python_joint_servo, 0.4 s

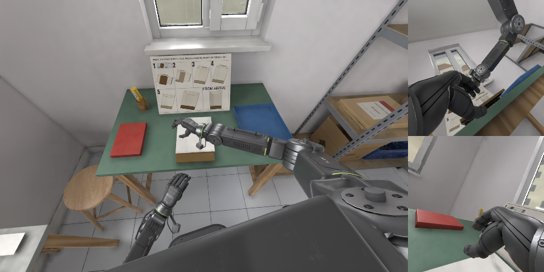R joints 40 36 -69 86 54 1 17, 572 -24 89, 31 62 -72, 70 37 62, 40, tips 13 13 105, 18 65 105, 3 66 105, -10 66 102, -23 68 92. L joints -16 16 -32 90 -19 40 22, 353 -16 22, 61 -69 -38, -24 29 -93, 29, tips 13 -19 105, 18 -60 105, 3 -60 106, -11 -61 102, -23 -62 92. Torso joints 731. Base. Camera 123 -22 633, 57 -17 -80, -28 -96 0
right.servo_j([0.704, 0.621, -1.202, 1.499, 0.936, 0.023, 0.297])
right.gripper.move(0.040)
right.move_thumb(0.013, 0.013, 0.105)
right.move_index(0.018, 0.065, 0.105)
right.move_middle(0.003, 0.066, 0.105)
right.move_ring(-0.010, 0.066, 0.102)
right.move_little(-0.023, 0.068, 0.092)
left.servo_j([-0.279, 0.281, -0.553, 1.563, -0.329, 0.707, 0.389])
left.gripper.move(0.029)
left.move_thumb(0.013, -0.019, 0.105)
left.move_index(0.018, -0.060, 0.105)
left.move_middle(0.003, -0.060, 0.106)
left.move_ring(-0.011, -0.061, 0.102)
left.move_little(-0.023, -0.062, 0.092)
torso.move(0.731)
base.move(0.000, 0.000, 0.000)

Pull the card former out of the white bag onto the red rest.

right.servo_j([0.447, 0.397, -0.667, 1.447, 0.737, -0.310, 0.376])
right.move_thumb(0.013, 0.013, 0.104)
right.move_index(0.018, 0.066, 0.105)
left.servo_j([-0.279, 0.269, -0.549, 1.545, -0.327, 0.716, 0.380])
left.move_thumb(0.013, -0.019, 0.104)
left.move_middle(0.004, -0.060, 0.105)
